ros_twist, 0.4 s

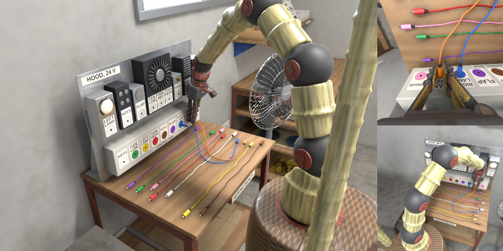R 634 -276 88, 22 0 -97, 1 100 1, 15. Camera -63 692 679, 53 -71 -47, -81 -58 -4

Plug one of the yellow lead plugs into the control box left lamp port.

twist: {linear: {x: -0.008, y: -0.003, z: 0.004}, angular: {x: 0.00, y: 0.00, z: 0.00}}
gripper: {position: 0.026}
